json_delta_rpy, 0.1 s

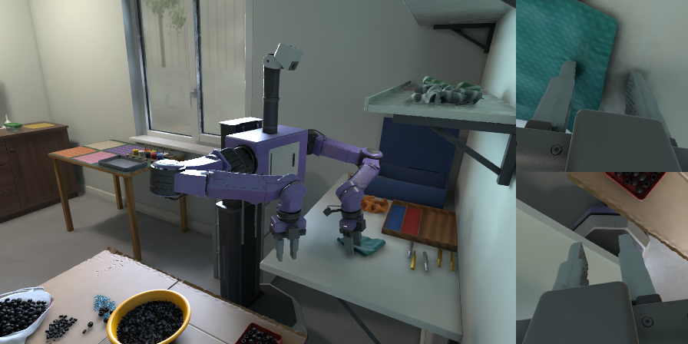R 380 -306 111, 0 0 -100, -54 -84 0, 33. L 452 13 23, 15 10 -98, -1 -99 -10, 50. Base. Camera 842 -967 651, -62 71 -33, 75 67 2

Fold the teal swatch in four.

{"left": {"position": {"x": 0.1, "y": 0.6, "z": -1.9}, "rotation": {"roll": 0.1, "pitch": 0.1, "yaw": 0.0}}}
